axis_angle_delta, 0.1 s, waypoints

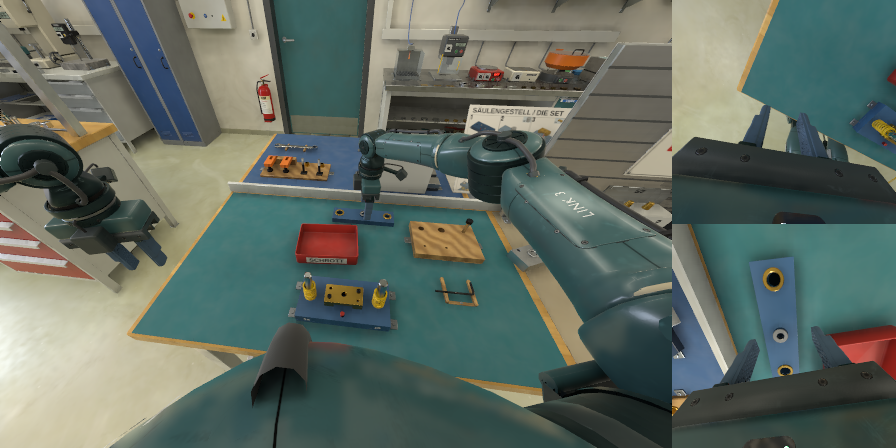R 623 -199 57, 0 1 -100, -99 16 0, 74. L 410 289 181, 1 0 -100, 0 -100 0, 38. Base. Head -10 45. Camera 109 -14 520, 70 -12 -71, -17 -99 0

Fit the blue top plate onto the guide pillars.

right position: 0.8 0.3 -0.5; rotation: -0.02 -0.03 -1.00 6.5
left position: 0.0 -0.1 0.0; rotation: -0.55 0.60 0.58 0.5
base: 0.0 0.0 0.0
head: 0.7 -0.8
